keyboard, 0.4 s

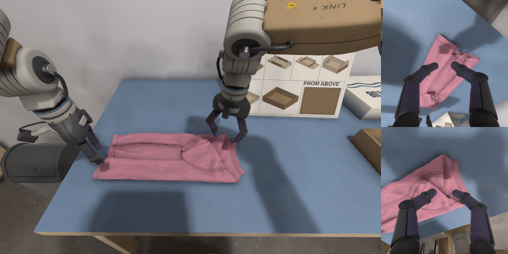R 101 366 326, 0 100 0, 87 0 -50, 32, tips 0 -24 146, 0 24 146. L -240 353 260, 6 99 11, -51 -7 86, 25, tips 0 21 146, 0 -21 147. Base. Head 0 45. Camera 1245, 0 71 70, 100 0 0

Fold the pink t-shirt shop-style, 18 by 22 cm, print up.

R> d9 f2 s7 e16 z2 thumb 0 -1 0 index 0 1 0 L> d10 r5 s6 i3 q10
